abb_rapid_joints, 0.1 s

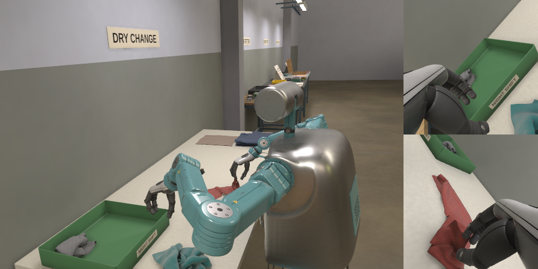R joints 43 92 -54 117 103 -23 -28, 451 -347 875, 16 13 -98, 76 61 21, 18, tips 15 30 124, 21 64 126, 4 63 125. L joints 58 94 -34 141 71 -69 53, 418 337 1021, 8 -1 -100, -100 0 -8, 43, tips 15 -18 124, 21 -75 125, 4 -76 126. Torso joints 248. Base. Camera -203 1063 1539, 51 -82 -26, -86 -51 -5
T_ROB_R: MoveAbsJ [43.0,91.7,-54.4,117.0,103.4,-23.4,-28.2], vmax, fine, tool0;
T_ROB_R: g_MoveTo 18.5;
T_ROB_R: Set_thumb [15.1,30.0,124.3];
T_ROB_R: Set_index [21.0,63.5,125.8];
T_ROB_R: Set_middle [4.2,63.5,125.0];
T_ROB_L: MoveAbsJ [58.1,94.1,-33.8,140.9,70.7,-69.4,53.0], vmax, fine, tool0;
T_ROB_L: g_MoveTo 42.7;
T_ROB_L: Set_thumb [15.5,-17.9,124.2];
T_ROB_L: Set_index [21.2,-75.5,125.1];
T_ROB_L: Set_middle [4.0,-75.8,125.8];
Set_torso [248.3];
Set_base [0.0,0.0,0.0];

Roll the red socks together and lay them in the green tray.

T_ROB_R: MoveAbsJ [42.9,92.3,-54.6,117.1,104.1,-23.3,-28.9], vmax, fine, tool0;
T_ROB_R: g_MoveTo 20.5;
T_ROB_R: Set_thumb [15.1,27.6,124.3];
T_ROB_R: Set_index [21.0,66.1,125.8];
T_ROB_R: Set_middle [4.2,66.0,125.0];
T_ROB_L: g_MoveTo 42.9;
T_ROB_L: Set_thumb [15.4,-18.0,124.2];
T_ROB_L: Set_middle [3.6,-75.0,125.2];
